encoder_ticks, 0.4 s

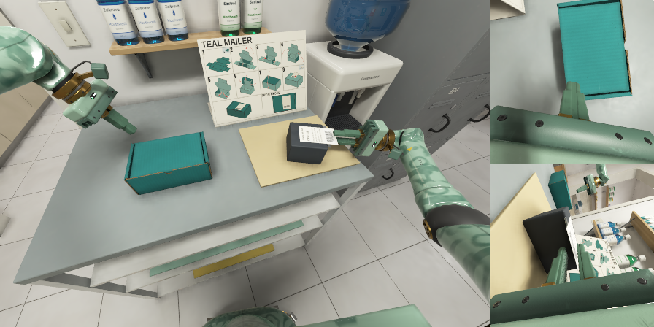R joints 45 39 -3 51 163 -118 -140, 574 -356 81, 26 96 -2, 2 1 100, 17. L joints 107 46 -91 73 142 -94 -49, 620 251 143, 5 -44 -90, -97 18 -14, 0. Torso joints 226. Base. Head -8 50. Camera 193 -11 454, 64 -9 -77, -14 -99 0
2565,2491,2018,2634,3899,703,452,17,3264,2572,1013,2875,3668,982,1486,0,226,0,0,2048,1957,2616

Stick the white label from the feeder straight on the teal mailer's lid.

2564,2468,2043,2633,3880,698,462,1,3264,2570,1013,2872,3669,982,1486,0,226,0,0,2048,1958,2616
